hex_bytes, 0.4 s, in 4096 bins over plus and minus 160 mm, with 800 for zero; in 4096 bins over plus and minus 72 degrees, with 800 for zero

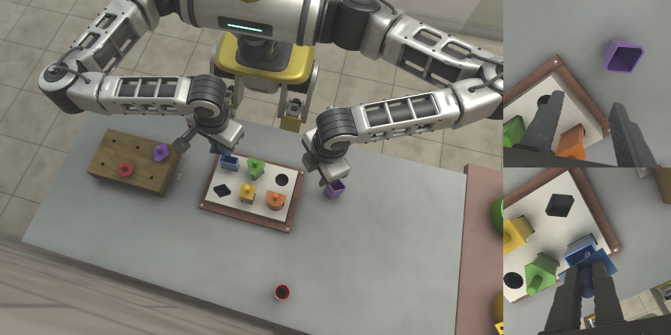R -96 731 346, -1 100 0, -85 0 53, 12. L 129 755 291, -1 100 0, 43 0 -90, 44. Base. Camera 895, -3 93 37, 100 3 0

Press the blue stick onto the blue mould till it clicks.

7927897FF7FC803874EE89DF97B98F7F680595E988800800800
